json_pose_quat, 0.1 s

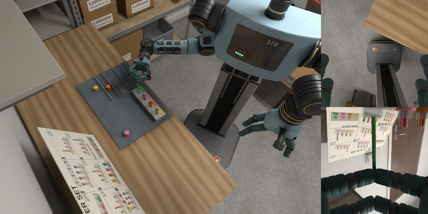R 290 -417 144, 95 31 0, -31 95 2, 0, tips 19 -5 109, 19 5 109, -19 4 108, -19 -5 108. L 434 127 370, 0 0 -100, 0 -100 0, 112, tips 19 66 131, 19 -66 131, -19 -66 131, -19 66 131. Base. Camera 830 -38 965, -48 -22 -85, -48 88 4
{"right": {"position": [0.290, -0.417, 0.144], "rotation": [0.699, -0.104, 0.698, 0.117], "gripper": 0.000, "thumb": [0.019, -0.005, 0.109], "index": [0.019, 0.005, 0.109], "middle": [-0.019, 0.004, 0.108], "ring": [-0.019, -0.005, 0.108]}, "left": {"position": [0.434, 0.127, 0.370], "rotation": [0.000, -1.000, 0.000, 0.001], "gripper": 0.112, "thumb": [0.019, 0.066, 0.131], "index": [0.019, -0.066, 0.131], "middle": [-0.019, -0.066, 0.131], "ring": [-0.019, 0.066, 0.131]}, "base": [0.000, 0.000, 0.000]}

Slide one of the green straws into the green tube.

{"right": {"position": [0.290, -0.416, 0.137], "rotation": [0.698, -0.104, 0.698, 0.117], "thumb": [0.019, 0.005, 0.100], "index": [0.019, -0.010, 0.095], "middle": [-0.019, -0.011, 0.094], "ring": [-0.019, 0.010, 0.094]}}
